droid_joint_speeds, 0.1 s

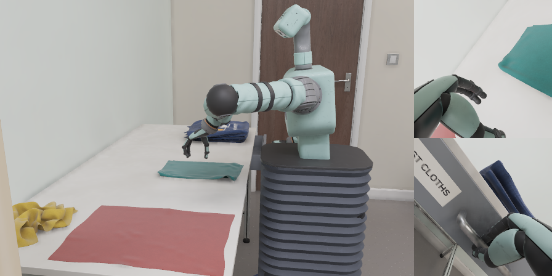R joints -23 18 62 68 128 -76 -80, 127 -630 718, 49 -11 -87, 87 -5 50, 0, tips 13 36 103, 18 42 105, 4 37 102. L joints 82 66 -86 136 64 -84 114, 416 136 934, 0 0 -100, -98 18 0, 56, tips 13 -5 104, 18 -73 105, 3 -73 105. Torso joints 255. Base. Camera 167 1491 1359, 15 -96 -25, -99 -15 0

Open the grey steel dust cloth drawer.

[-0.07, 0.00, 0.07, -0.11, 0.14, -0.15, -0.07, 1.00, 0.000, 0.000, 0.000, 0.000, 0.000, 0.000, 0.000, 0.000, 0.000, 0.00, 0.00, 0.00, 0.00, 0.00, 0.00, 0.00, 0.31, 0.000, 0.000, 0.000, 0.000, 0.000, 0.000, 0.000, 0.000, 0.000, 0.000, 0.000, 0.000, 0.00]
